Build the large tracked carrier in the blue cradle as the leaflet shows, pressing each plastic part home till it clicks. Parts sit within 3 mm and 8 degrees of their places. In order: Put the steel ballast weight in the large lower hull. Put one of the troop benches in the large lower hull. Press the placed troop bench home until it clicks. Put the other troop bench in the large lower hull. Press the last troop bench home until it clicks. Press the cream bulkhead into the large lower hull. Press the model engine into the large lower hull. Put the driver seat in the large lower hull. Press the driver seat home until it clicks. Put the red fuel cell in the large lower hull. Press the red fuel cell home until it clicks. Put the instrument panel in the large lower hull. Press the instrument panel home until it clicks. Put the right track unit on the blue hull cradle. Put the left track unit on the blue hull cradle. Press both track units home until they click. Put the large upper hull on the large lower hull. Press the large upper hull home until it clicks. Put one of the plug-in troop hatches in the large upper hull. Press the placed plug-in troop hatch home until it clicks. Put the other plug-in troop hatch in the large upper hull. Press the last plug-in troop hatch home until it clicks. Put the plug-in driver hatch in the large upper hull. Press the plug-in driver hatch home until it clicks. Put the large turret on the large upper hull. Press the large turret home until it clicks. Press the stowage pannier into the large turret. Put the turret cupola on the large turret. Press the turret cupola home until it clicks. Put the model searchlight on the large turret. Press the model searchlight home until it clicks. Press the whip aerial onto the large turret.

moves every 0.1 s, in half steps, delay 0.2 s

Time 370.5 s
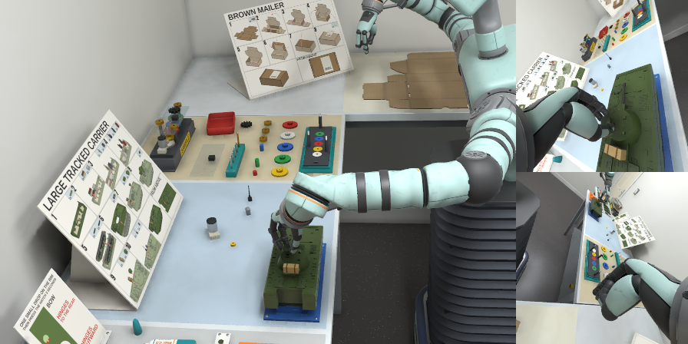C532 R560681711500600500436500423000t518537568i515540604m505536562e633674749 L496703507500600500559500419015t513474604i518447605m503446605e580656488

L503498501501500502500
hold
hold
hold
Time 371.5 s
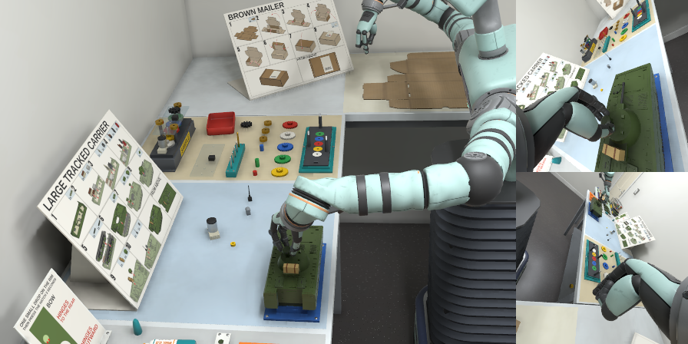C532 R560681711500600500436500423000t518537568i515540604m505536562e633674749 L496704507499600501559501419015t513474604i518447605m503446605e580657488

L503502501
L503500501
Lt500493499m501504499
hold
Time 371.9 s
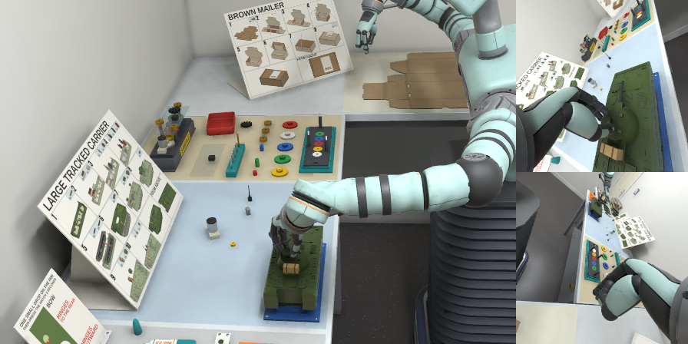C532 R560681711500600500436500423000t518537568i515540604m505536562e633674749 L496705507499600501559501419015t513474604i518448605m503446605e580657488

L503498501
hold
hold
hold
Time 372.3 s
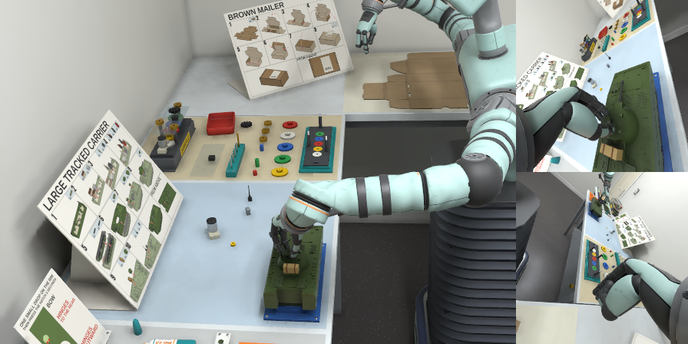C532 R560681711500600500436500423000t518537568i515540604m505536562e633674749 L496705507499600501559501419015t513474605i518448605m504446605e580657488

Lt501494499m500503499
Lt500498500i500501500m500501500
Lt500501500i500499500m500499500
Lt500501500i500498500m500498500
Lt500502500i500498500m500498500
Lt500502500i500497500m500497500
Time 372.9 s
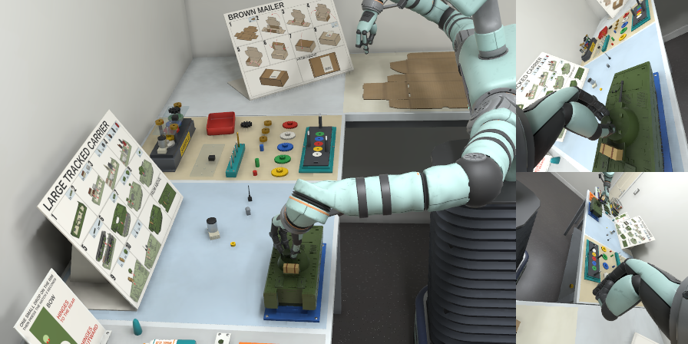C532 R560681711500600500436500423000t518537568i515540604m505536562e633674749 L496705507499600501559501419016t513475605i518447605m504446606e580657488

L502496499t500505500i500496500m500496500
Lm500497500
L503496501
Li500498501
